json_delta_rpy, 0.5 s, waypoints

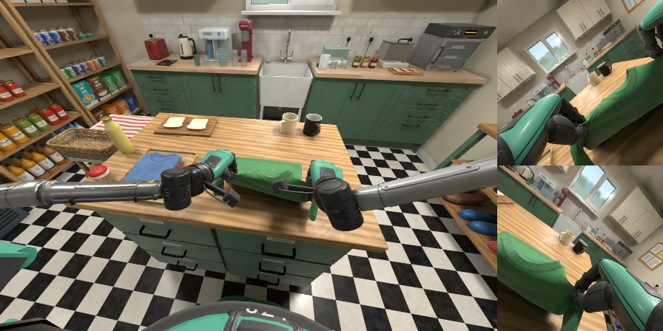R 430 -120 1034, 35 -5 -94, 93 -12 35, 0, tips 16 39 125, 22 50 126, 7 48 126, -13 47 121, -28 49 109. L 434 117 1040, 42 -12 -90, -87 21 -44, 0, tips 15 -37 126, 22 -52 126, 3 -52 126, -13 -47 122, -28 -49 109. Base. Head 9 43. Camera 95 12 1419, 70 11 -70, 15 -99 0

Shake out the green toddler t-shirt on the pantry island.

{"right": {"position": {"x": 65.4, "y": 1.3, "z": 82.8}, "rotation": {"roll": -0.5, "pitch": -3.2, "yaw": 4.1}, "thumb": {"thumb_x": 3.7, "thumb_y": 35.0, "thumb_z": -18.2}, "index": {"index_x": -2.8, "index_y": -20.0, "index_z": -10.0}, "middle": {"middle_x": -2.3, "middle_y": -10.8, "middle_z": -6.6}, "ring": {"ring_x": 0.0, "ring_y": 0.7, "ring_z": -0.3}, "little": {"little_x": 0.1, "little_y": 0.4, "little_z": 0.0}}, "left": {"position": {"x": 63.5, "y": 2.4, "z": 84.6}, "rotation": {"roll": -0.2, "pitch": -1.6, "yaw": 0.4}, "thumb": {"thumb_x": 4.5, "thumb_y": -39.6, "thumb_z": -19.7}, "index": {"index_x": -3.4, "index_y": 22.1, "index_z": -10.0}, "middle": {"middle_x": 1.8, "middle_y": 10.4, "middle_z": -5.6}, "ring": {"ring_x": 0.1, "ring_y": -0.6, "ring_z": -0.2}, "little": {"little_x": 0.1, "little_y": -0.7, "little_z": 0.0}}, "base": {"forward": -0.1, "left": 0.0, "turn_left": 0.0}}
